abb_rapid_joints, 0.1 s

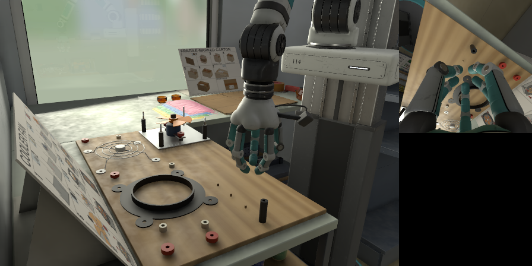R joints -9 38 110 -1 32 48, 548 81 953, 0 -1 -100, 79 -61 0, 29, tips 0 -22 147, 21 -7 147, 13 18 147, -13 18 146, -21 -7 147. Torso joints 809. Base. Camera 1072 445 1243, -66 -67 -33, -71 70 1
MoveAbsJ [-9.5,38.1,110.4,-0.5,31.5,47.8], vmax, fine, tool0;
g_MoveTo 28.6;
Set_thumb [0.0,-22.2,146.8];
Set_index [21.2,-6.9,146.8];
Set_middle [13.2,17.8,146.9];
Set_ring [-13.2,18.2,146.4];
Set_little [-21.2,-7.0,146.9];
Set_torso [808.8];
Set_base [0.0,0.0,0.0];

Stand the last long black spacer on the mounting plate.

MoveAbsJ [-13.3,40.4,107.0,0.0,32.7,51.9], vmax, fine, tool0;
Set_thumb [0.0,-22.1,146.6];
Set_index [21.4,-6.6,146.0];
Set_middle [13.2,17.7,146.9];
Set_ring [-13.6,19.1,146.3];
Set_little [-21.1,-6.8,146.0];
